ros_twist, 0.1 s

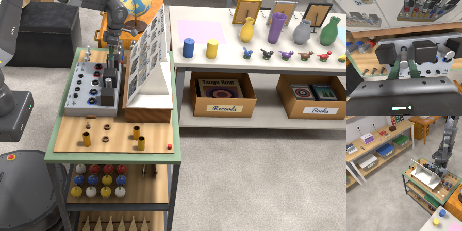R 531 217 173, -16 -1 -99, 1 -100 0, 25. Base. Camera 712 -1134 1068, 7 73 -68, 100 -3 7

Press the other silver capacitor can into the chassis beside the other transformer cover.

twist: {linear: {x: -0.001, y: 0.001, z: -0.006}, angular: {x: 0.00, y: 0.00, z: 0.00}}
gripper: {position: 0.012}
cmd_vel: {linear: {x: 0.000, y: 0.000}, angular: {z: 0.00}}
